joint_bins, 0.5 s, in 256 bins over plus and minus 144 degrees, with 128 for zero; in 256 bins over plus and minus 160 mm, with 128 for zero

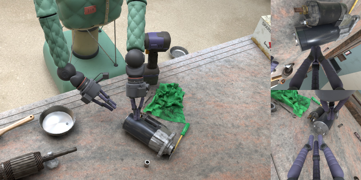R joints 23 59 33 54 86 36 -29, 713 -177 531, 62 59 -52, 67 -5 74, 15. L joints -15 98 -2 31 -36 24 4, 815 -118 546, 57 -19 -80, 51 85 16, 2. Torso joints 20. Camera 1490 -629 1648, -54 39 -74, 48 87 11

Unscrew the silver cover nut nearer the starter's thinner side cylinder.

125 134 137 120 162 139 124 37 128 128 128 128 128 128 128 0 128
